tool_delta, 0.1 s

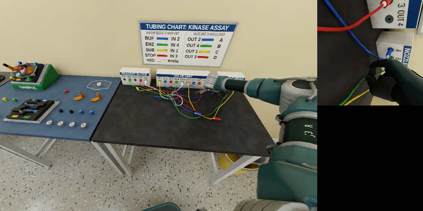R 413 504 536, 66 70 -28, 26 14 96, 0, tips 33 78 94, 29 110 122, 5 40 64, -10 37 59, -22 37 54. Base. Head -14 46. Camera 537, 0 72 69, 100 0 0

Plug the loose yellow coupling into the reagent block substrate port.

R496502504t500500501r500500501l500500500 B500500500 E499500
